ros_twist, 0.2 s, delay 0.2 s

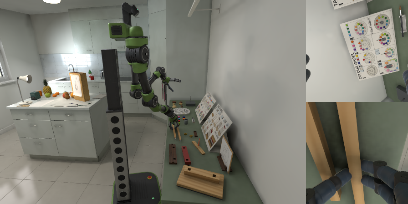R 421 148 820, 4 20 -98, -98 18 0, 10, tips 0 -16 145, 12 12 146, -12 12 146. L 493 335 1213, 85 -16 -51, -38 48 -79, 126, tips 0 75 145, 12 -74 147, -12 -74 147. Base. Camera 21 -1346 1618, 13 94 -32, 99 -14 -3

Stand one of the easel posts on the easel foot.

right_twist: {linear: {x: -0.001, y: 0.000, z: 0.105}, angular: {x: 0.15, y: -0.21, z: -0.02}}
right_gripper: {position: 0.000}
right_thumb: {thumb_x: 0.000, thumb_y: -0.003, thumb_z: 0.000}
right_index: {index_x: 0.000, index_y: 0.000, index_z: 0.000}
right_middle: {middle_x: 0.000, middle_y: 0.005, middle_z: 0.000}
left_twist: {linear: {x: -0.002, y: -0.001, z: 0.001}, angular: {x: 0.00, y: 0.00, z: 0.00}}
left_gripper: {position: 0.126}
left_thumb: {thumb_x: 0.000, thumb_y: 0.000, thumb_z: 0.000}
left_index: {index_x: 0.000, index_y: 0.000, index_z: 0.000}
left_middle: {middle_x: 0.000, middle_y: 0.000, middle_z: 0.000}
cmd_vel: {linear: {x: 0.000, y: 0.000}, angular: {z: 0.00}}
